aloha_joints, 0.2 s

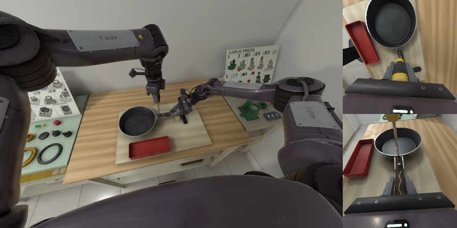R joints 82 45 -111 80 -30 38 -133, 547 -104 70, -2 77 -64, 100 2 0, 29. L joints 115 -2 -118 69 -72 33 50, 546 -23 212, 1 0 -100, 94 -34 1, 29. Torso joints 731. Base. Camera 129 -16 633, 58 -11 -80, -19 -98 0
[2.001, -0.031, -2.056, 1.201, -1.251, 0.570, 0.879, 0.26, 1.440, 0.779, -1.929, 1.390, -0.515, 0.672, -2.325, 0.26, 0.731, 0.000, 0.000, 0.000]

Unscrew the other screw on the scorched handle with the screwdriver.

[1.998, -0.040, -2.059, 1.195, -1.257, 0.568, 1.337, 0.00, 1.440, 0.779, -1.929, 1.390, -0.516, 0.673, -2.325, 0.00, 0.731, 0.000, 0.000, 0.000]
